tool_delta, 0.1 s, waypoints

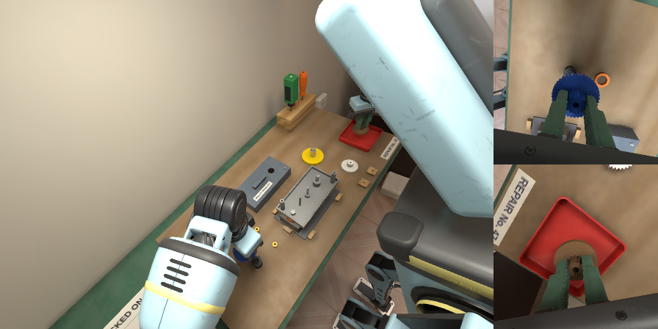R 322 624 623, 0 100 -1, -99 0 -14, 17. L -102 536 175, -1 100 0, -74 -1 67, 21. Base. Camera 706, -13 78 62, 99 17 0

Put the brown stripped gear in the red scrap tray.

R501499506500500499483 L500500500500500499479 B500500500
